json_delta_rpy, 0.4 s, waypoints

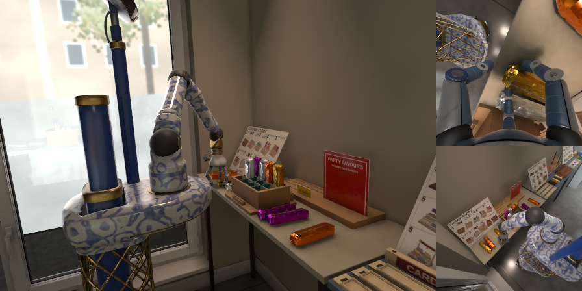R 363 265 25, 0 0 -100, 100 -6 0, 54, tips 0 -39 147, 30 16 148, -29 15 148. Base. Camera -108 -944 449, 36 92 -18, 93 -38 -5

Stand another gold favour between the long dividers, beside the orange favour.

{"arm": {"position": {"x": 1.4, "y": -7.9, "z": 149.5}, "grip": 0.28, "thumb": {"thumb_x": 0.0, "thumb_y": -0.6, "thumb_z": -0.1}, "index": {"index_x": -4.7, "index_y": -1.8, "index_z": -1.2}, "middle": {"middle_x": 4.9, "middle_y": -0.8, "middle_z": -0.9}}, "base": {"forward": 0.0, "left": 0.2, "turn_left": 0.0}}
